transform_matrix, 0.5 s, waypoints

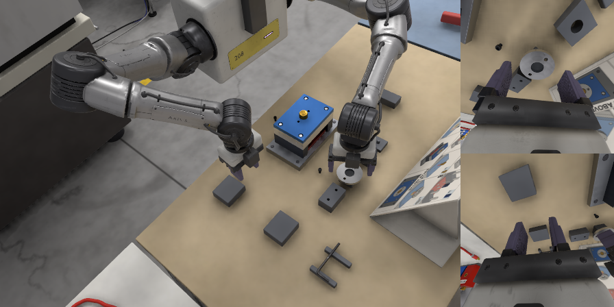R 393 -323 139, 0 0 -100, 0 100 0, 41. L 550 -109 70, 0 0 -100, 81 59 0, 84. Base. Camera 880 -633 967, -52 30 -80, 65 74 -15
right matrix: -1.000 0.000 -0.003 0.393 0.000 1.000 0.004 -0.323 0.003 0.004 -1.000 0.139; gripper: 0.041
left matrix: -0.590 0.808 -0.004 0.550 0.808 0.590 -0.003 -0.109 0.000 -0.005 -1.000 0.070; gripper: 0.084
base: 0.000 0.000 0.000

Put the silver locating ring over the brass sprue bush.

right matrix: -1.000 0.000 -0.003 0.393 0.000 1.000 0.004 -0.323 0.003 0.004 -1.000 0.140
left matrix: -0.590 0.807 -0.003 0.550 0.807 0.590 -0.003 -0.109 0.000 -0.004 -1.000 0.044
